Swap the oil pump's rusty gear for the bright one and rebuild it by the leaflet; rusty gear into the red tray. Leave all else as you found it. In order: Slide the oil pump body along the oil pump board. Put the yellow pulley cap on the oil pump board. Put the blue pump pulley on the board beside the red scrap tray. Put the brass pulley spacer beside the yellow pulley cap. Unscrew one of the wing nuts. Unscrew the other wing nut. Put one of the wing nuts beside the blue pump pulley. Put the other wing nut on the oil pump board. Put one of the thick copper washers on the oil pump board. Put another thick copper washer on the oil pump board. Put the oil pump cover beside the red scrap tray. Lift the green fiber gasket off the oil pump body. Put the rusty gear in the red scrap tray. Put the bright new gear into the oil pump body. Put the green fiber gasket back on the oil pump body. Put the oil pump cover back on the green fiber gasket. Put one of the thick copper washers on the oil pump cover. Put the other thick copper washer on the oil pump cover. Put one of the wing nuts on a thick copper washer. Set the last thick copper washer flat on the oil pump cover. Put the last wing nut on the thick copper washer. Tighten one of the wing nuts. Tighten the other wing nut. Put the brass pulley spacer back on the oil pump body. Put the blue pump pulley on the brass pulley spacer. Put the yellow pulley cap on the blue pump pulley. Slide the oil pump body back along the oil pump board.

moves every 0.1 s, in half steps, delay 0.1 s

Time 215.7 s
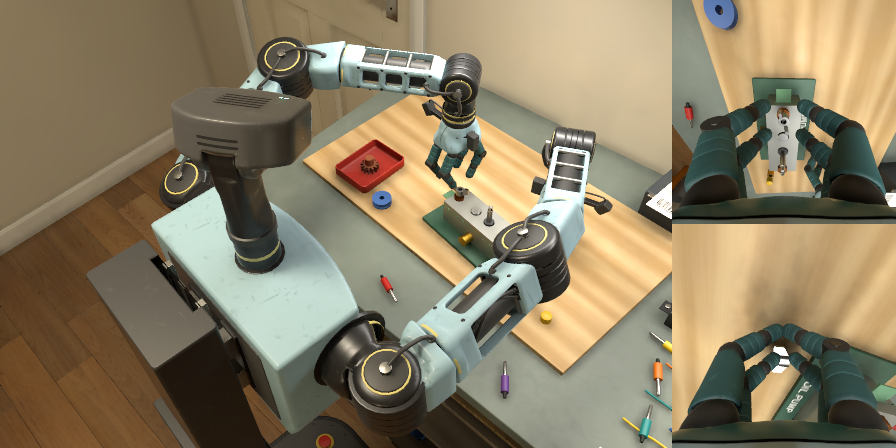C549 R580754457500600500445499416000t519492630i519506630m481513631r481488631e548688388 L534730477500600500582500558026t519521631i519478631m481478631r481522631e458673488

R495462496t500502500
R498474496
hold
hold
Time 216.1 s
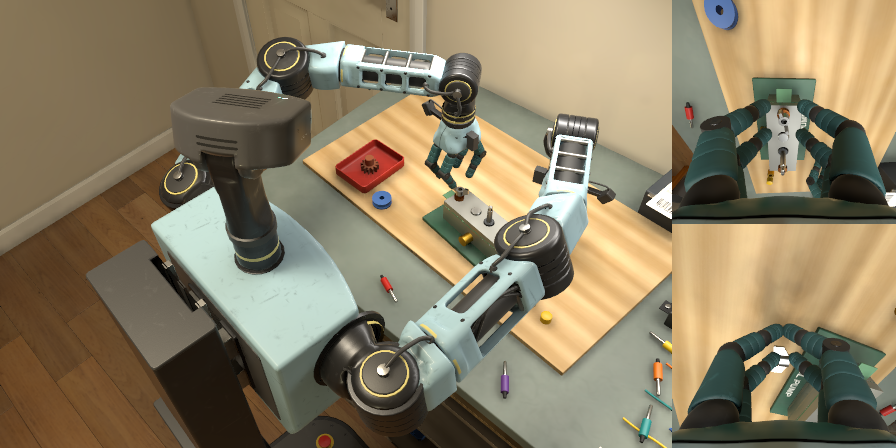C549 R580747457500600500445500416000t519493630i519506630m481513631r481488632e548685387 L534730477500600500582500558026t519521631i519478631m481478631r481522631e458673488

hold
hold
R503504480
R513510464502498499500
R524518443
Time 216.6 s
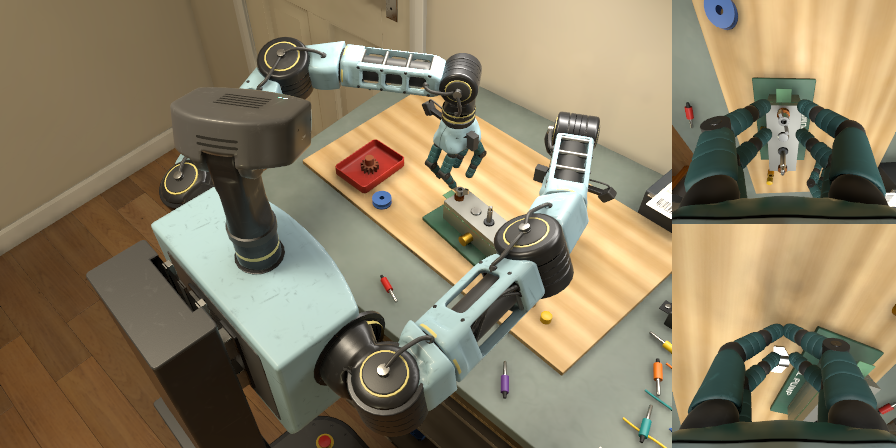C549 R580747457500600500445499416000t519493631i519506630m481513631r481488632e549685387 L534730477500600500582500558026t519521631i519478631m481478631r481522631e458673488

R530526431
R523532443e526498455
R512534467500500500500e512508480
R503534487
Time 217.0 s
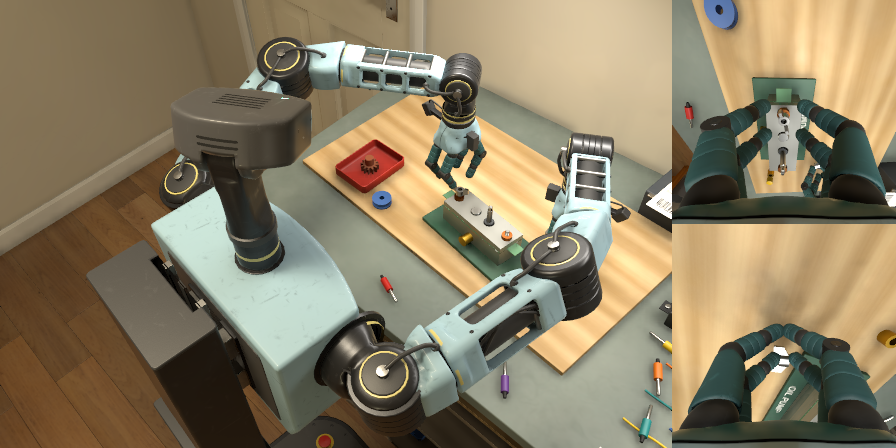C549 R585751447500600501446501416000t519493631i519506630m481513631r481488632e555683377 L534730477500600500582500558026t519521631i519478631m481478631r481522631e458673488

R498530496
R497520499t500496500i500503500m500499499r500501499
Rt500487501i500514501m500508500r500491500
Rt500481501i500521501m500514500r500485500
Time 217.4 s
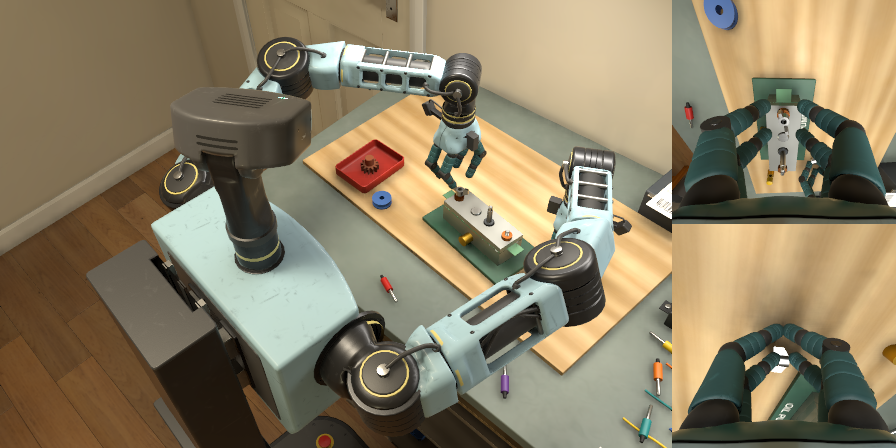C549 R586757446500600500446500416000t519492631i519506631m481513631r481488632e556685376 L534730477500600500582500558026t519521631i519478631m481478631r481522631e458673488

Rt500484500i500518500m500514500r500484500
Rm500509500r500486500
Ri500506500r500494500
Rr500499500
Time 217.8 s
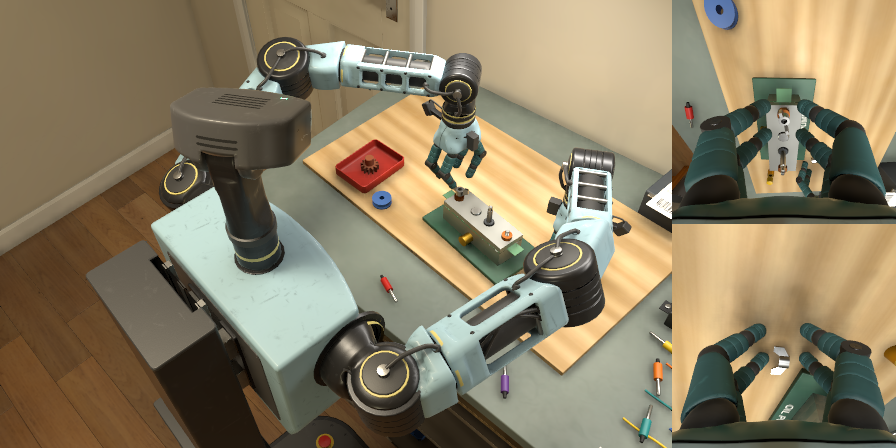C549 R586757446500600500446500416036t519473631i519526631m481527631r481473631e556685376 L534730477500600500582500558026t519521631i519478631m481478631r481522631e458673488

R496496497i500501500
R496488497
R496478497
R499458498
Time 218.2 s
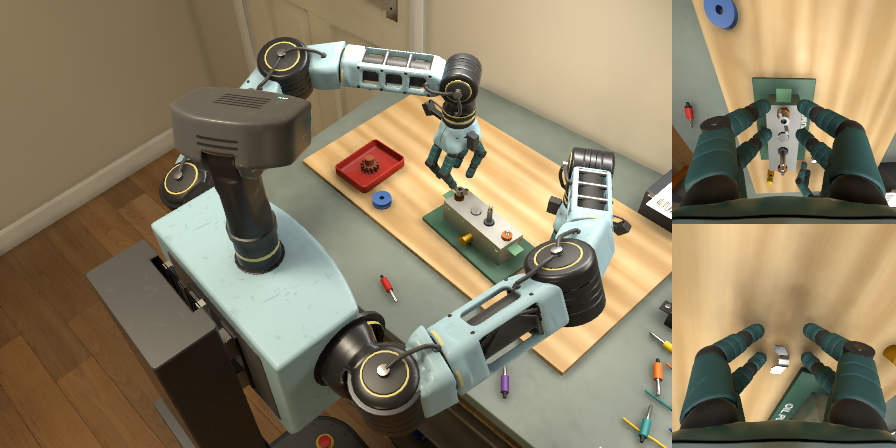C549 R586756446500600500446500416039t519472631i519528631m481528631r481471631e556685376 L534730477500600500582500558026t519521631i519478631m481478631r481522631e458673488

R499444498
R496444497
R496456497
R496474497
